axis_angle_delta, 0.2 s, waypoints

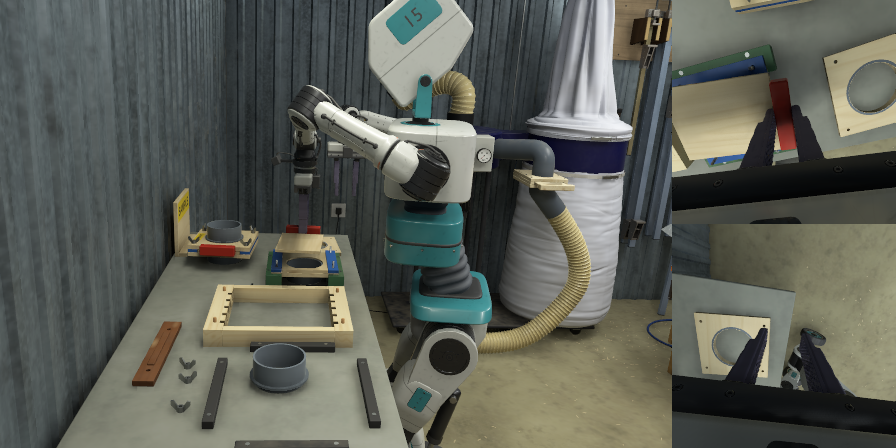R 310 -420 168, 0 0 -100, -98 -22 0, 47. L 387 -112 121, 0 0 -100, 12 -99 0, 23. Base. Camera 47 1546 608, 14 -95 -27, -99 -16 4

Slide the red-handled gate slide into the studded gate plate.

right position: 0.0 0.0 0.0; rotation: 0.95 -0.30 -0.06 0.1
left position: -0.1 -1.1 -2.5; rotation: -0.03 -0.07 1.00 5.2; gripper: 0.0
base: 0.0 0.0 0.0
